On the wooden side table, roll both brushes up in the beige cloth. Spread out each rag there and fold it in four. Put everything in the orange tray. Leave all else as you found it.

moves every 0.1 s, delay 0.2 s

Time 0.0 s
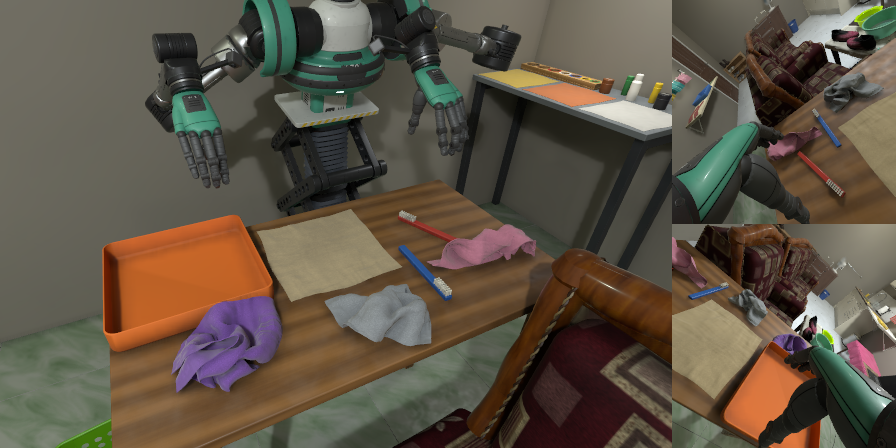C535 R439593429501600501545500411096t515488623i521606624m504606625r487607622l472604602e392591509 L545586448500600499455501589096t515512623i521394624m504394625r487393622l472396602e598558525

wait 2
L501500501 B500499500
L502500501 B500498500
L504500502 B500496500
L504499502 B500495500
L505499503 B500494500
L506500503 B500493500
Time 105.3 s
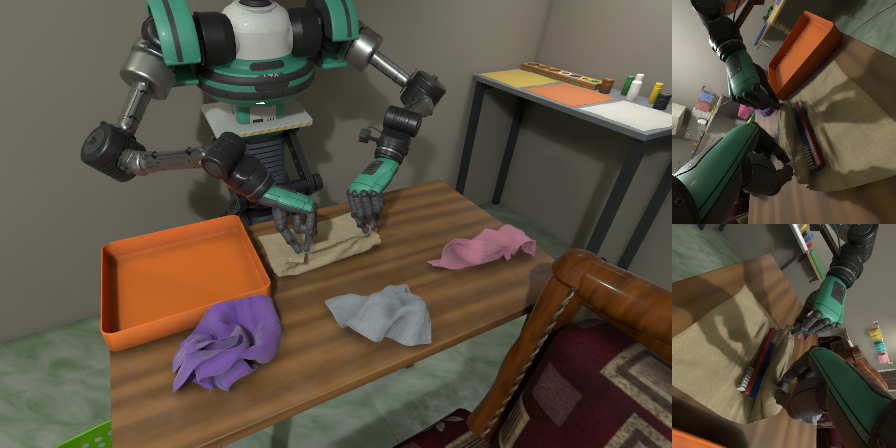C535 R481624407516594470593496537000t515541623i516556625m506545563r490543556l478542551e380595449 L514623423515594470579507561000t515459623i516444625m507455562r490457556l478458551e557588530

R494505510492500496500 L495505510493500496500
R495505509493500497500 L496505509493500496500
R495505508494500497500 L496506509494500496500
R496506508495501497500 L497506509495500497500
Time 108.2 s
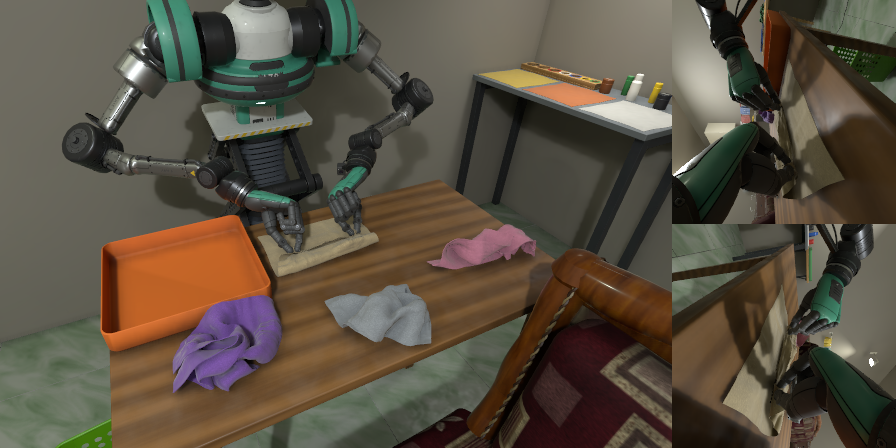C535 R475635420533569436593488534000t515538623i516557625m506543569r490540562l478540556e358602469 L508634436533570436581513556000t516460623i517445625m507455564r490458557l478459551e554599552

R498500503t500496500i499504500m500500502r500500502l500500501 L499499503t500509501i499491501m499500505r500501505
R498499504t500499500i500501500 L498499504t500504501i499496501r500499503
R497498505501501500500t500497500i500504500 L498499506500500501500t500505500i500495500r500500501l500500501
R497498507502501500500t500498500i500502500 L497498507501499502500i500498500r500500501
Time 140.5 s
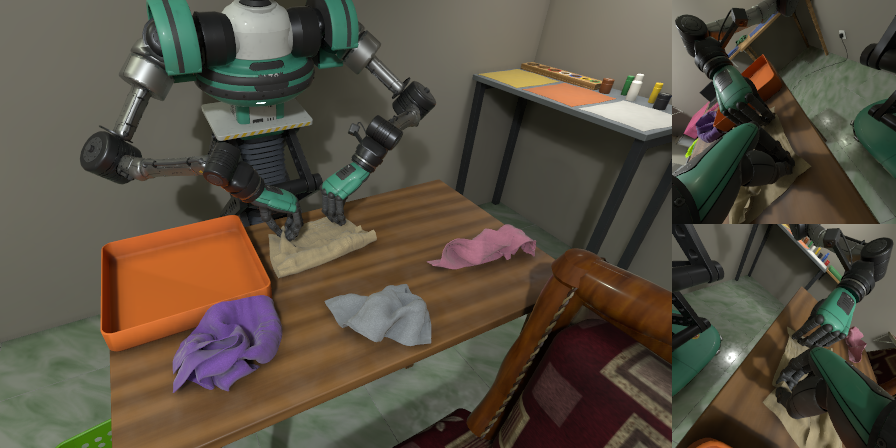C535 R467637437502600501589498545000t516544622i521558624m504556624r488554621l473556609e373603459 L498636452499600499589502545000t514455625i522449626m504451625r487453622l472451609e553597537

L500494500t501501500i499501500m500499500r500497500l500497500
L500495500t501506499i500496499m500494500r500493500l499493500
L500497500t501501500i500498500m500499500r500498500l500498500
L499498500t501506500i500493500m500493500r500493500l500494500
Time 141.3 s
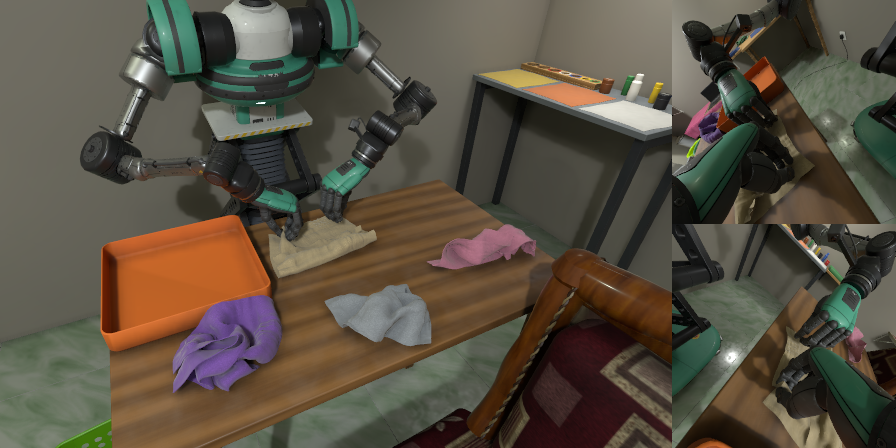C535 R467637437502600501589498545000t516544622i521558624m504556624r488554621l473556609e373603459 L498633452498600499589502545004t515463625i521444626m504443625r487443622l472441609e554596537

L498499499t500501500i500498500m500499500r500499500l500499500
L498499499t500507500i500493500m500494500r500493500l500493500
L498499500t500501500i500499500m500499500r500499500l500499500
Lt500506500i500494500m500494500r500494500l500494500
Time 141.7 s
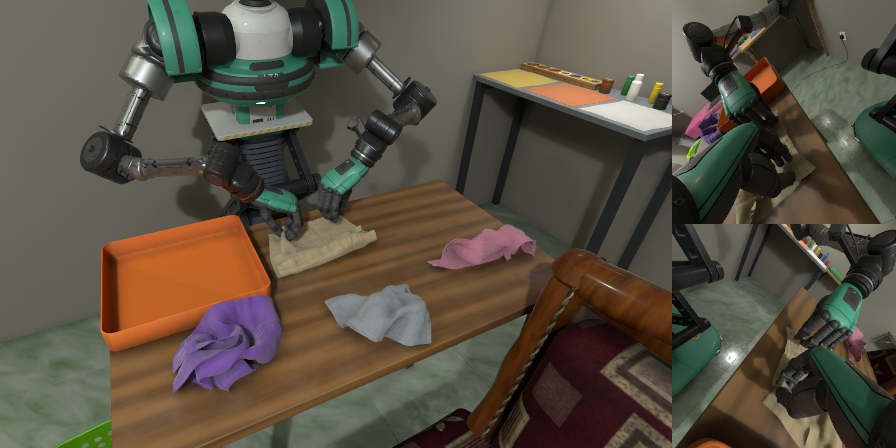C535 R467637437502600501589498545000t516544622i521558624m504556624r488554621l473556609e373603459 L497633451498600499589502545013t515467625i521439626m504439625r487439622l472436609e553596536

L498499500t500501500i500499500m500499500r500499500l500499500
Lt500507500i500494500m500494500r500494500l500494500
Lt500510500i500490500m500490500r500490500l500490500
L499500499t500514500i500486500m500486500r501489500l500486500
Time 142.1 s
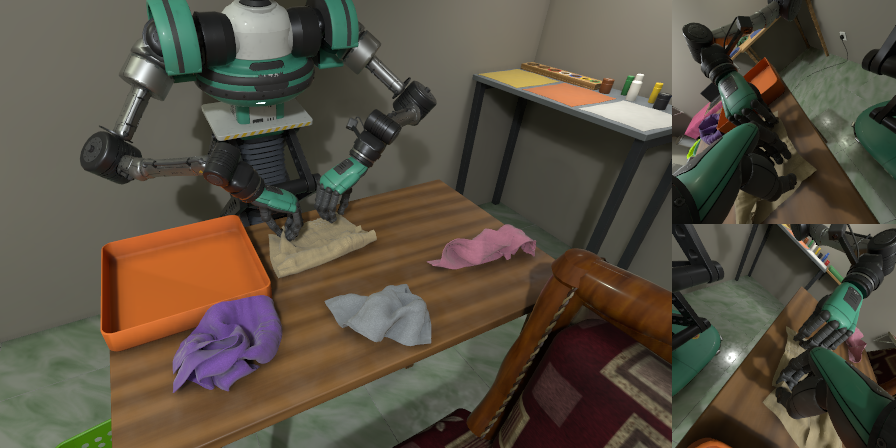C535 R467637437502600501589498545000t516544622i521558624m504556624r488554621l473556609e373603459 L497633451498600499589502545022t515472625i521434626m504434625r487434622l472432610e553596536

Lr500489500
hold
hold
hold
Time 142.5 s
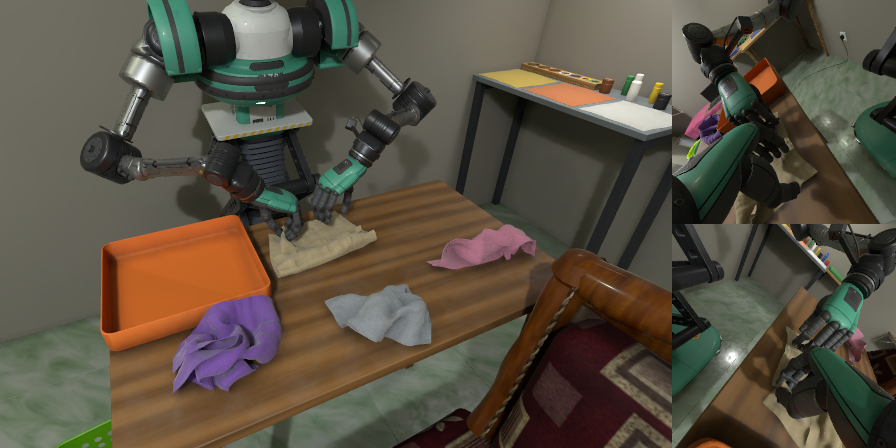C535 R467637437502600501589498545000t516544622i521558624m504556624r488554621l473556609e373603459 L496633451498600499589502545049t514485625i521421626m504421625r487421622l472418610e553596536

L497500501500497500500i500501500m500501500r500501500l501501500
L494500501500494500500i500500499m501500500
L491501501500492500500
L491502501500492500500
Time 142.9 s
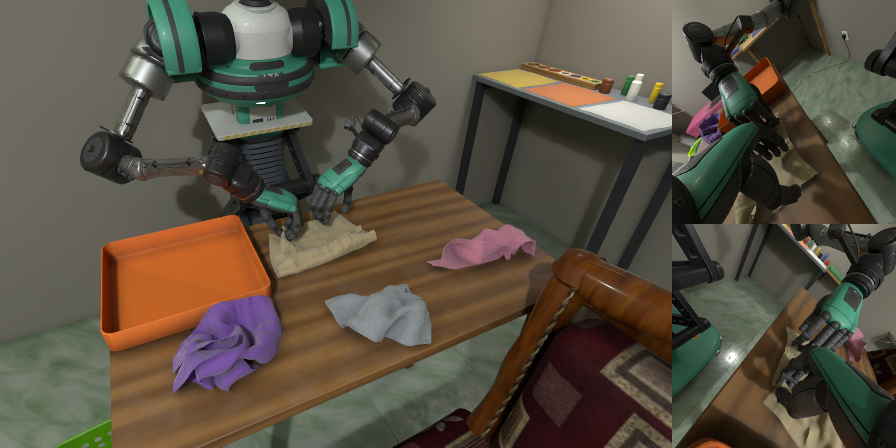C535 R467637437502600501589498545000t516544622i521558624m504556624r488554621l473556609e373603459 L495633451498600499588502548051t514486625i521421626m504420625r487420622l473418610e553597536

L492502501500493500500
L494501501500495500500i500500501m499500500
L496501501500497500500
L498502501
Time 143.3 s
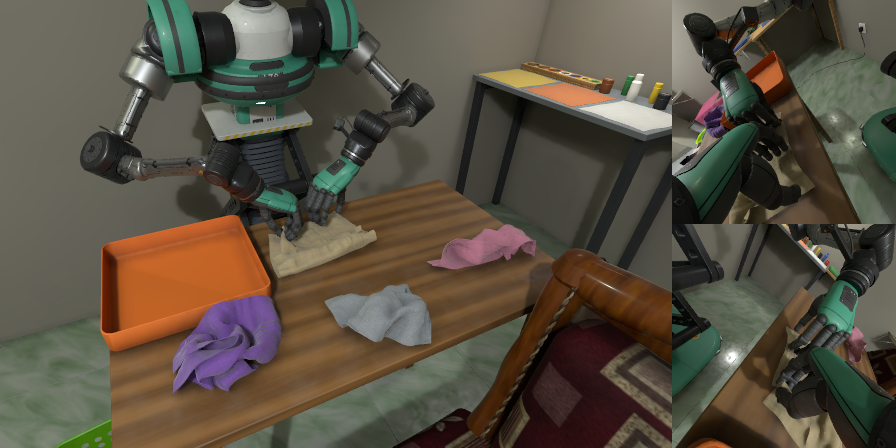C535 R467637437502600501589498545000t516544622i521558624m504556624r488554621l473556609e373603459 L492634452498600499582502557051t514486625i521420625m504420625r487420622l473418610e552598537

L499503500
L499503500
L499503500
hold
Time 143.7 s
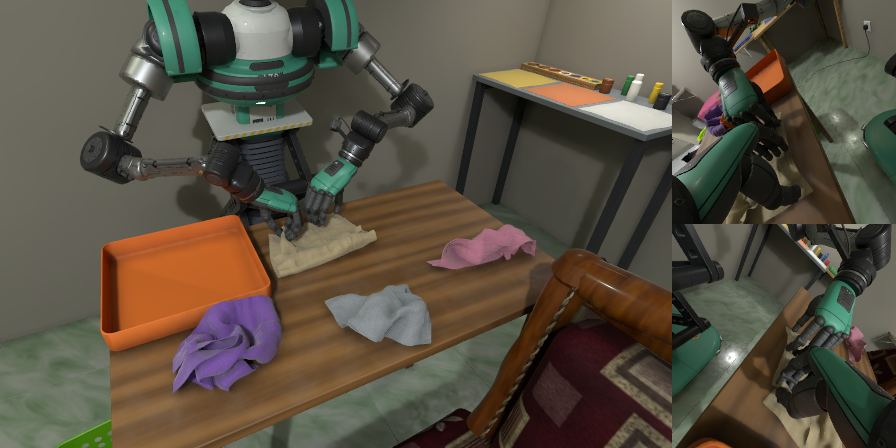C535 R467637437502600501589498545000t516544622i521558624m504556624r488554621l473556609e373603459 L491635452499600499582502557051t514486625i521420626m504420625r487420622l473418610e552599537

L500501500
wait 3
L500500500
L500501500
L500502500
L500503500
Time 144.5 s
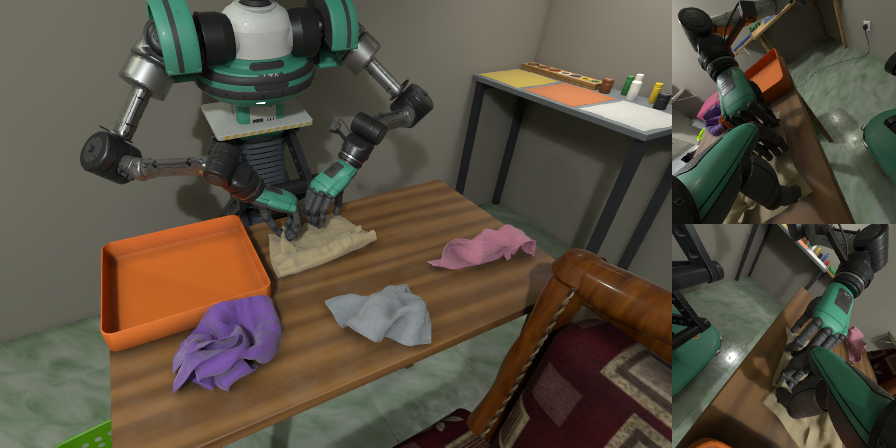C535 R467637437502600501589498545000t516544622i521558624m504556624r488554621l473556609e373603459 L491635452499600499582502557051t514486625i521420626m504420625r487420622l473418610e552599538

L500503500
hold
L500503500t501499500
hold
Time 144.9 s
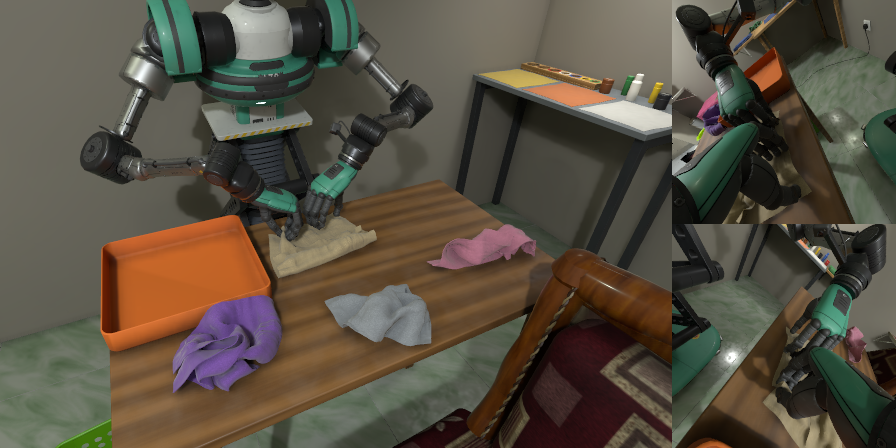C535 R467637437502600501589498545000t516544622i521558624m504556624r488554621l473556609e373603459 L491636452499600499582502557051t515487625i521420626m504420625r487420622l473418610e551599538

L500502500t501498500i500501500m500501500r500504500l500504500
L499502500t501493499i500504499r500506500l500506500
Lt501489498i500506499m500503499
Lt501487498i500506499m500504499r500503500
Lt501490499i500505500m500504500r500503500l500502500
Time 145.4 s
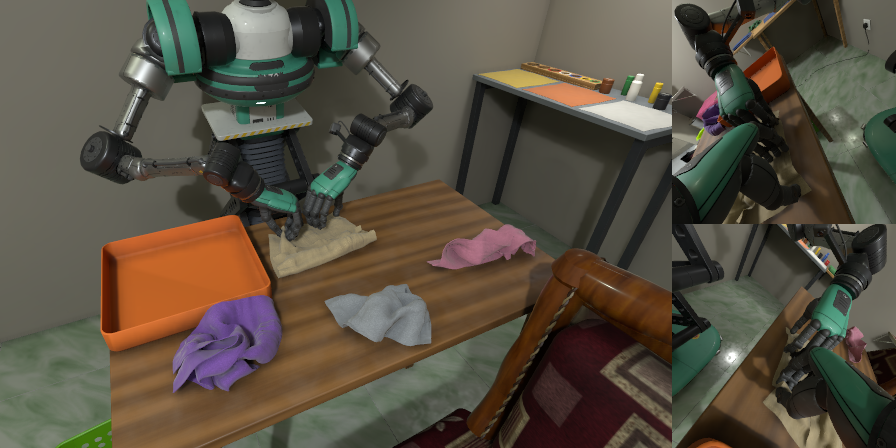C535 R467637437502600501589498545000t515544622i521558624m504556624r488554621l473556609e373603459 L491636452499600499582501557044t515482624i521424625m504421625r487425622l473424610e551599537

Lt500493500i500505500m500504500r500504500l500503500
Lt500497500m500504500r500504500l500504500
L500502500t499500500r500504500l500505500
Lm500503500r500504500l500505500
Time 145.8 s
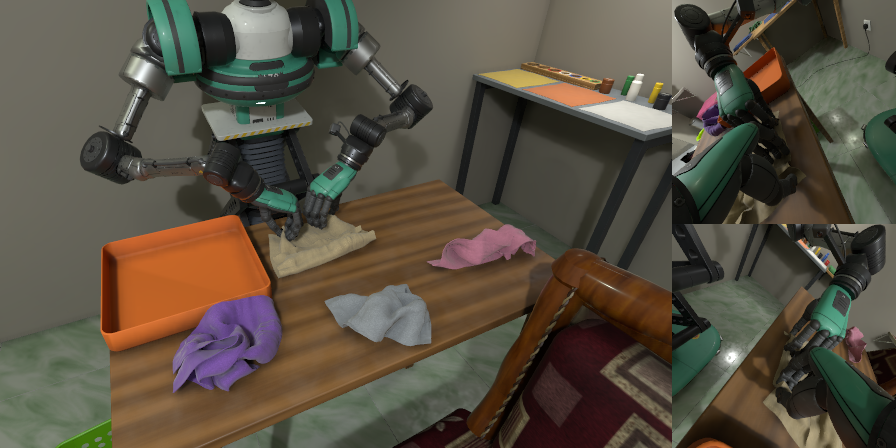C535 R467637437502600501589498545000t516544622i521558624m504556624r488554621l473556609e373603459 L491637452498600499582502557030t516472623i521428625m504425625r487429622l473426610e551599538

Lt500502501
Lt500503501i500501500
L501502501r500501500
Lt500504501
Lt500505501i500499500m500499500r500497500l500497500
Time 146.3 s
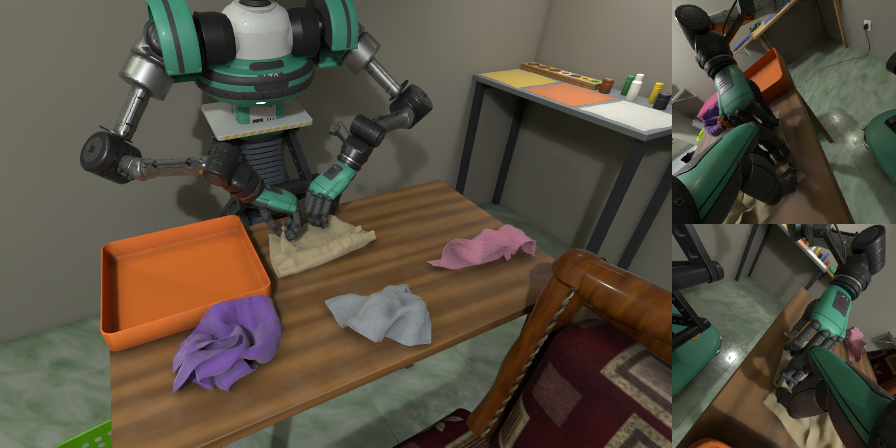C535 R467637437502600501589498545000t516544622i521558624m504556624r488554621l473556609e373603459 L491637452498600499582502557028t516472623i521429625m504429625r487433622l473432610e551599538

Lt500507501i500498500m500498500r500494500l500494500
L500502500r500493500l500493500
Lt499508501i500498500
Lt499508501
Lt500501500i499500500r500504500l500504500
Lt500495500i500503500m500501500r500506500l500505500
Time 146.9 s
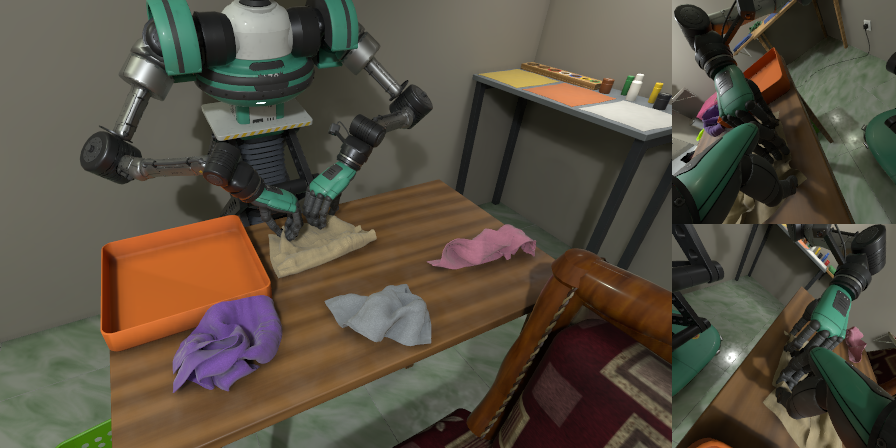C535 R467637437502600501589498545000t515544622i521558624m504556624r488554621l473556609e373603459 L491636451498600499582502557034t515476624i521427625m504427625r487426622l472425610e551599537

Lt501490499i500505500m500502500
Lt501489498i500505499
Lt501491498i500505499m500503500l500502500
L500502500t500495499i500505499m500503500r500502500l500503500
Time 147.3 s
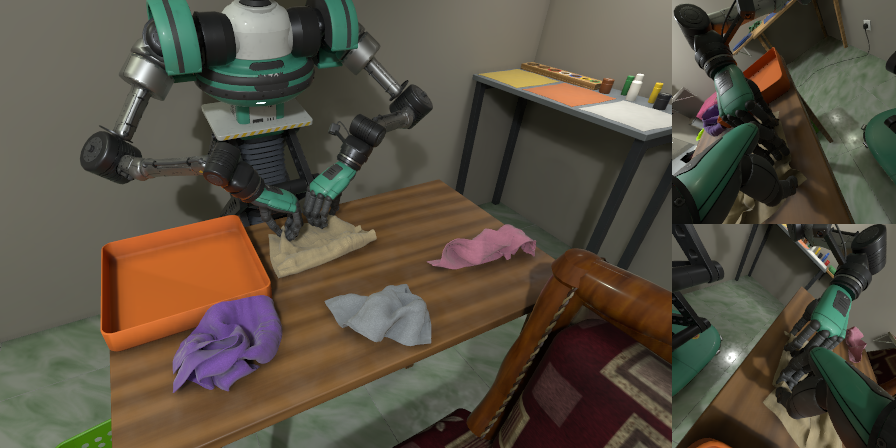C535 R467637437502600501589498545000t515544622i521558624m504556624r488554621l473556609e373603459 L491636452499600499582502557030t515473624i521429625m504428625r487431622l472429610e551599537

Lt500497500
L500502500t500498500i500503500m500502500r500502500
Lt500498500i500503500m500502500r500502500l500502500
Lt500498500m500503500r500502500
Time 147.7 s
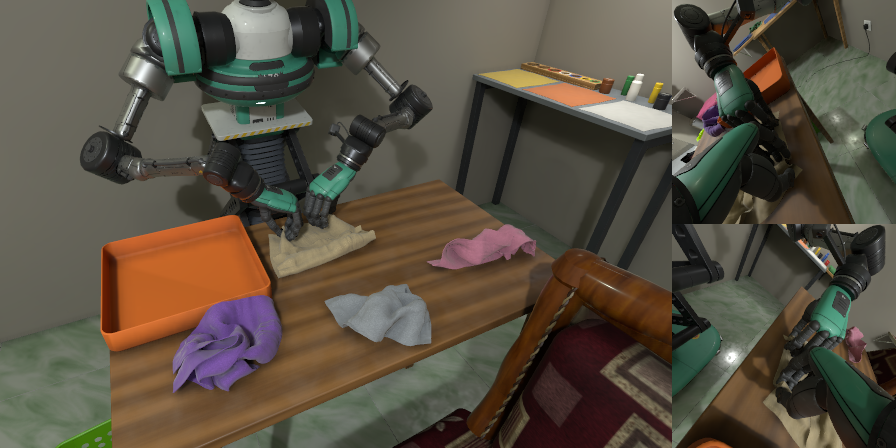C535 R467637437502600501589498545000t516544622i521558624m504556624r488554621l473556609e373603459 L491637451498600499582502557016t516464622i521434624m504431624r487434622l472432610e551599537

Lt500499500r500502500l500502500
Lt499502501i500501500r500502500l500502500
Lt500499500i500503500m500502500r500502500l500502500
L501503500t500497500
Lm500503500r500502500l500502500
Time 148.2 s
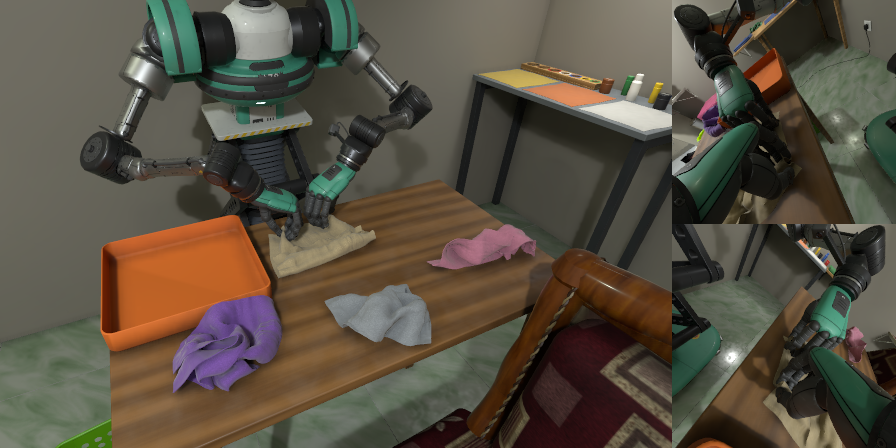C535 R467637437502600501589498545000t516544622i521558624m504556624r488554621l473556609e373603459 L490637451498600499582502557013t516463622i521436625m504433624r487437622l472435610e551599537

L501503501t499500500
Lt499503501i500501500r500502500l500502500
Lt499504501
Lt500504501i500500501
Lt500502501
Lt500498499i500503499m500502500r500501500
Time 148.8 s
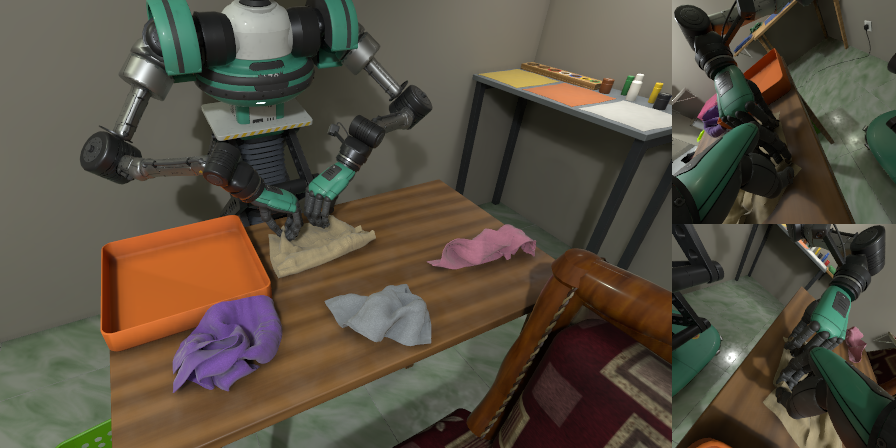C535 R467637437502600501589498545000t516544622i521558624m504556624r488554621l473556609e373603459 L490637451498600498582503557011t515463623i521437625m504436625r487440622l472438610e551600537

Lt501495499i500504499m500502500l500501500
L501503501t501494498i500505498r500501500
L501502501m500502500
L501501501t500497499r500501500l501501500
hold
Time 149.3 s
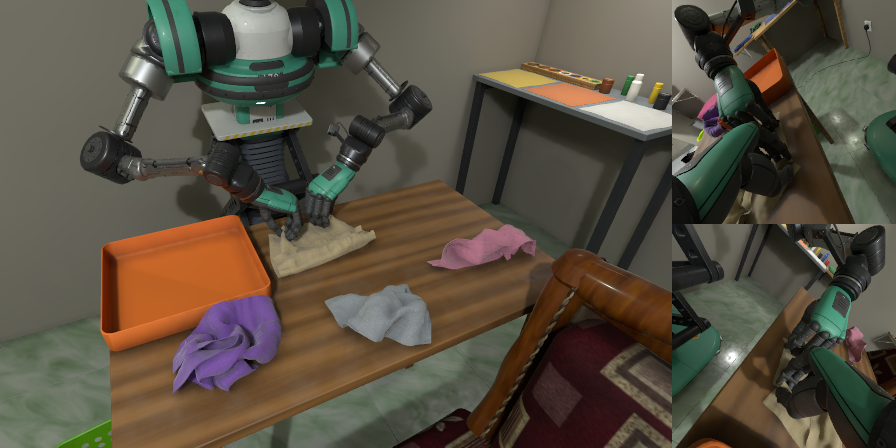C535 R467637437502600501589498545000t515544622i521558624m504556624r488554621l473556609e373603459 L490637451498600499582502557004t516458621i521440624m504438624r487441622l472439610e551600537

hold
Li500501500
Lt500499500
Lm500502500r500501500l500501500
hold
Lt500499500i500502500
hold
Lr500501500
Lt500498500m500502500l500501500
hold
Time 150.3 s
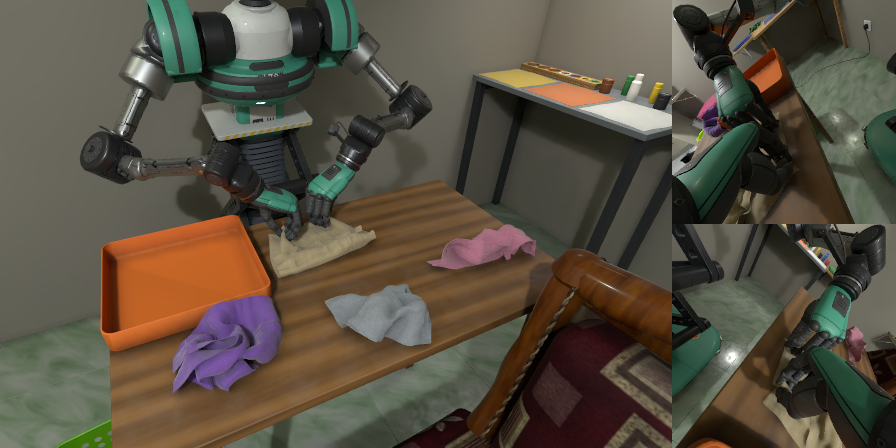C535 R467637437502600501589498545000t515544622i521558624m504556624r488554621l473556609e373603459 L490637451498600499582502557000t516456622i521442624m504439625r487443622l473441610e551599537

Li499502499r500501500
Lt500498499i499503499m500503499l500501500
Lt500497499
hold
L501500500
Lr500501500
R500499499t501504499i500496499 L501499500t501496498i500504499l500501500
R501497499500500501500 L502497499
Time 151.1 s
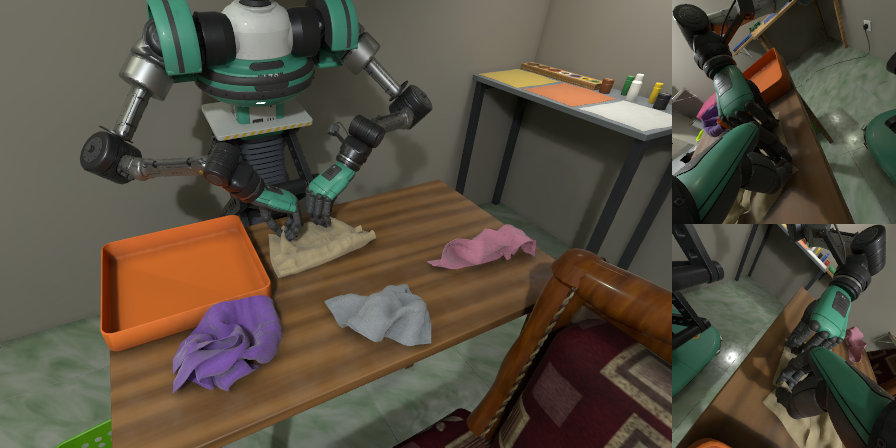C535 R467637437502600501589498545000t515544622i521558624m504556624r488554621l473556609e373603459 L490637451498600499582502557000t516456622i520442624m504442624r487444622l473442610e551599537

R502495499 L502494498501501500500
R503493499500500501500t501505499i500495499m500498500l500499500 L503492498501502500500
R503491499501500501500m500498499r500499500 L503490498501502499500
R503490498t500505498 L504490497502501499500
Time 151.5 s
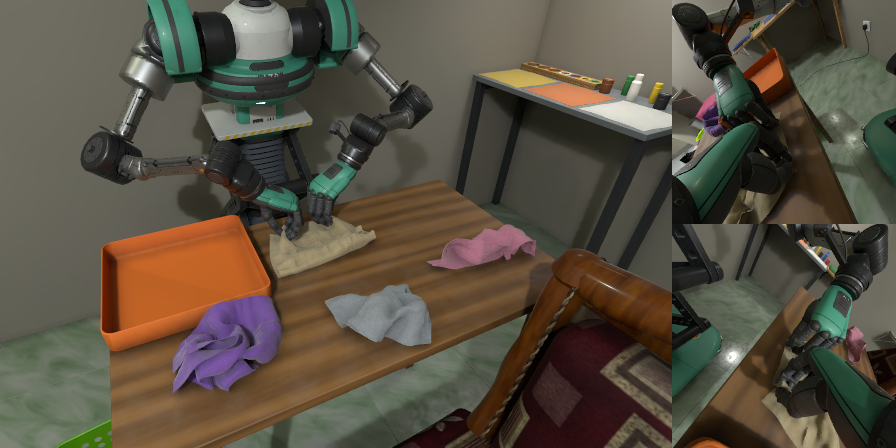C535 R468636437501600501589499545000t516544622i521558625m504556625r488554621l473556609e374603458 L491635451498600500582501557000t516455621i521442624m504442624r487445622l472443610e551599537

R504490498501501501500t500506498i500494498m500498499r500498500l500499500 L504489496502501500500
R504491497501501502500 L504490496502502501500
R504490496502501502500l500499500 L504490496502502501500
R504490496502501501500 L505489495
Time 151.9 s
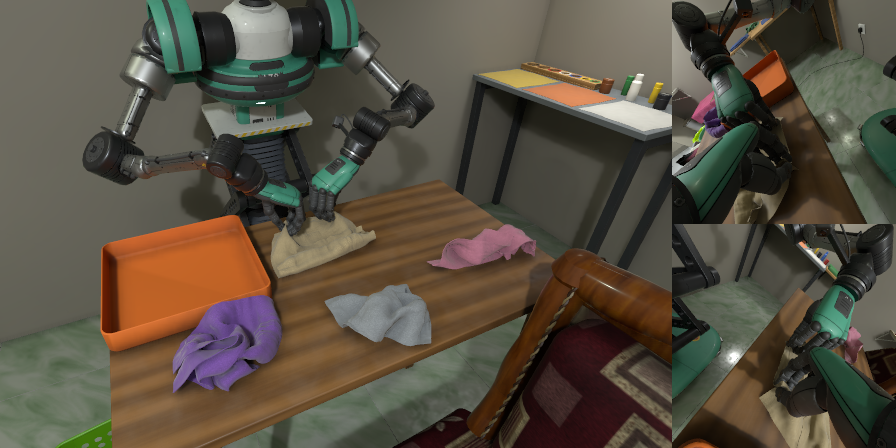C535 R469631436499600502590500544000t516545622i521558625m504555624r488553622l472555609e377602456 L493631449499600502584500555000t516455621i521442624m504442624r487445622l472443610e552597533

R505489496502501501500 L506489495502501501500
R505489495502501501500 L507489494503502501500
R506489494503501502500 L507490493503502501500
R506489493503502502500 L508490492503501501500
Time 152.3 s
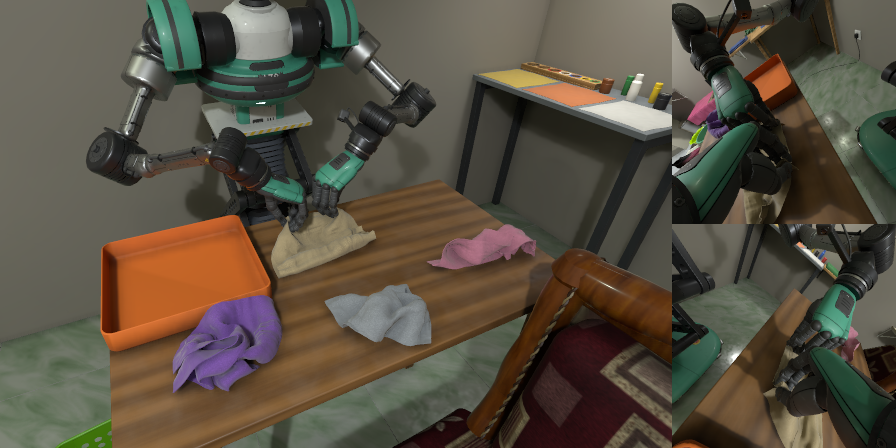C535 R471627434497600505590500543000t516545622i521558625m504555624r488552622l472554609e380601453 L495626447498600506585499553000t516455621i521442624m504442624r487445622l472443610e552595530

R507490492503502502500 L508490492503501502500
R507491492503501501500 L508491492503501502500
R507492491503501501500 L508492490503500502500
R508493488503501502500 L509493488503500502500
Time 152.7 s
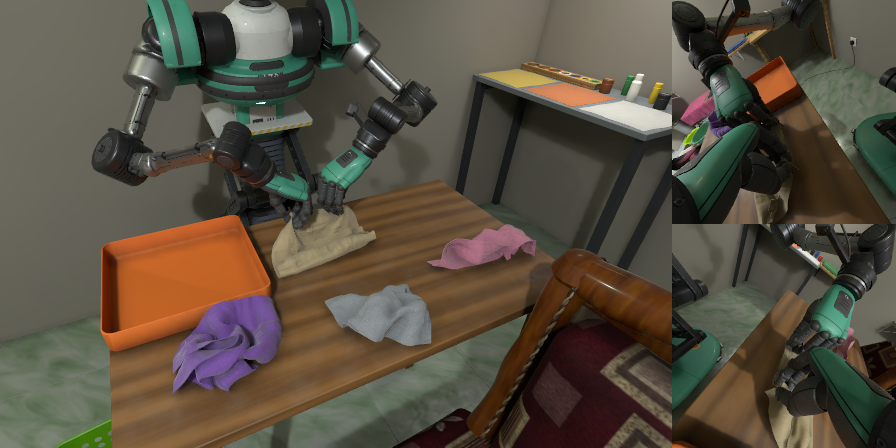C535 R474623431495599510591501541000t516545622i521558625m504555624r488552621l472554609e385599450 L498623444495599510586499551000t516455621i521442624m504442624r487445622l472443610e551593526

R508494486504501503500 L510493486504500502500
R509494485504501502500 L511494485504500502500
R509495485503501502500 L511495484504500501500
R508496486503501502500 L509496486503500501500
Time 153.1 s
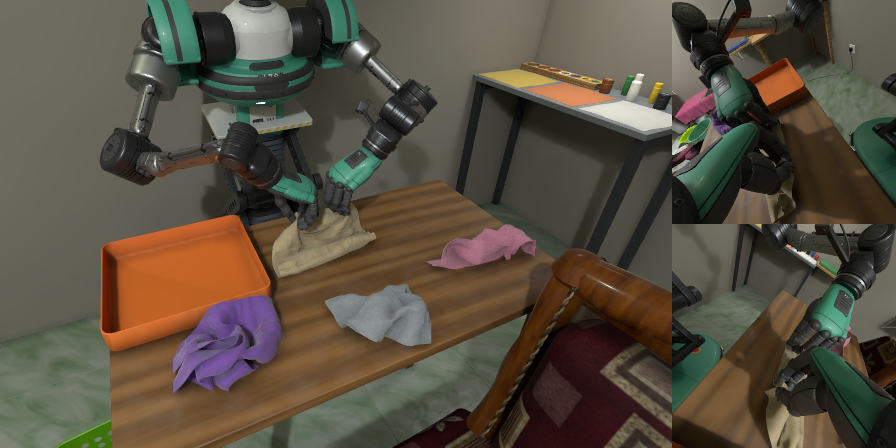C535 R477621426492598515592501540000t516545622i521558625m504555624r488552621l472554609e392597447 L502620439492599515586499551000t516455621i521442624m504442624r487445622l472443610e549591520

R506498490 L507498490502500501500
hold
hold
hold
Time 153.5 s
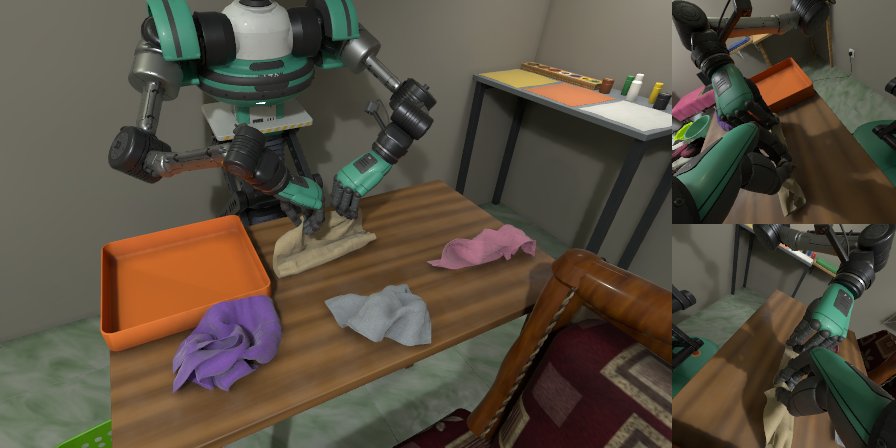C535 R480620422490598518592502540000t516545622i521558625m504555624r488552621l472554609e397595445 L505619435491598519586498551000t516455621i521442624m504442624r487445622l472443610e548589516

R499499500
hold
hold
R499499500
hold
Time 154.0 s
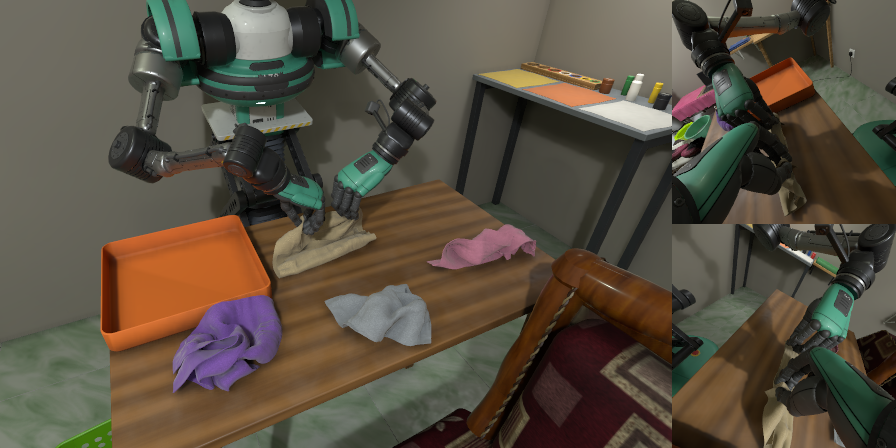C535 R480620422490598518592502539000t516545622i521558625m504555624r488552621l472554609e397595445 L505619435491598518586498551000t516455621i521442624m504442624r487445622l472443610e548589516

L500499500
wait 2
R502501496501500501500 L502501496501500501500
R504502492503500501500 L504502492502500501500
R506503488504500501500 L506503488503500501500
R507503486503500502500 L507503487504500502500
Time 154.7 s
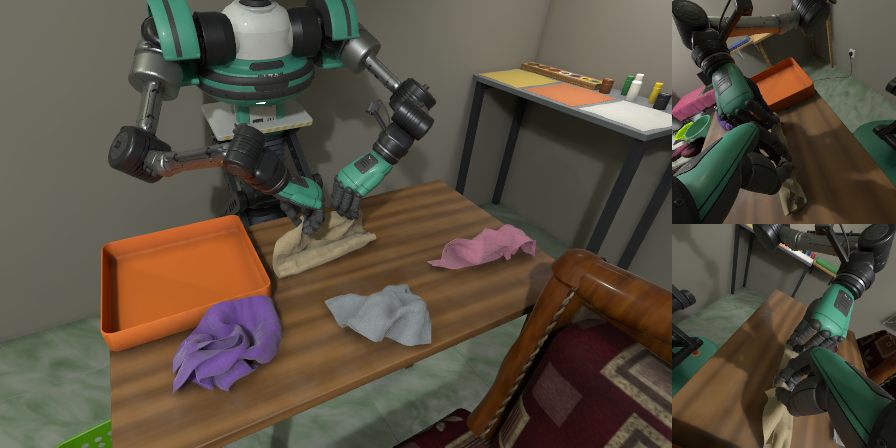C535 R480620421490598519592502539000t516545622i521558625m504555624r488552621l472554609e399594444 L505619434490598519586499551000t516455621i521442624m504442624r487445622l472443610e547589514

R507504487503500502500 L507504486503500502500
R506504487503501501500 L507505487503500501500
R505505489502501501500 L506505489502500501500
R505505490502500501500 L505505491502500501500
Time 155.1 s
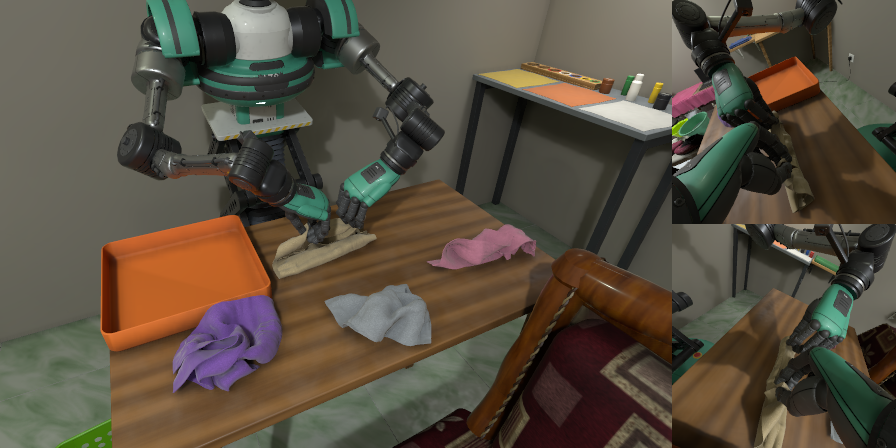C535 R482621417488596524592502539000t516545622i521558625m504555624r488552621l472554609e404592443 L507621429488596523586498551000t516455621i521442624m504442624r487445622l472443610e544587510

R505506491501500501500 L505506491502499501500
R504507492501501501500 L504506491
R503507492501501501500 L504507492502499500500
R503507493501501501500 L504507493
